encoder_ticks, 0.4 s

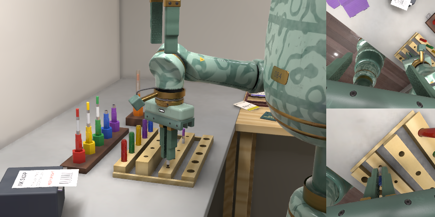R joints -9 -2 -3 111 134 125 104, 292 -220 859, 0 0 -100, 55 -83 0, 7. L joints 85 6 -84 102 124 -119 136, 346 -42 1139, 0 0 -100, 0 -100 0, 110. Torso joints 474. Base. Camera 506 709 1238, -20 -94 -28, -98 21 2
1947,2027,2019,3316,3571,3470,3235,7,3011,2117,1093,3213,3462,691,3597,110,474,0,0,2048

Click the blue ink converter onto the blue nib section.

2015,2153,2044,3352,3589,3647,3145,0,3010,2117,1093,3214,3461,691,3597,110,474,0,0,2048
